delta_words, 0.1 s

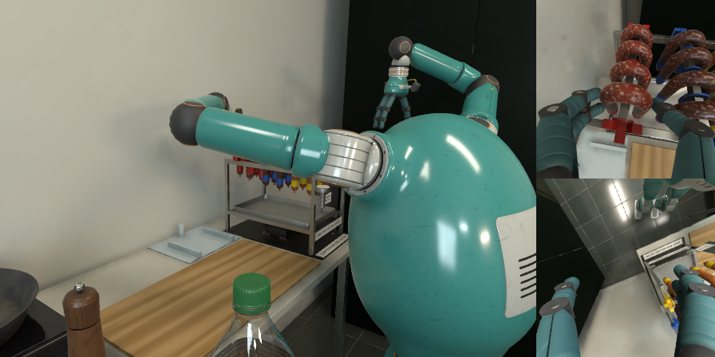R 416 102 1244, 0 100 0, -83 0 -55, 126, tips 0 -75 146, 12 74 147, -12 74 147. L -77 205 1262, 32 68 66, 89 3 -46, 64, tips 0 43 145, 12 -40 147, -12 -37 146. Base. Camera 504, 0 23 97, 100 -1 0

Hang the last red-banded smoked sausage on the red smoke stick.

R right 1i500500500 L down 16 close 15t500482498i500515498m500510499
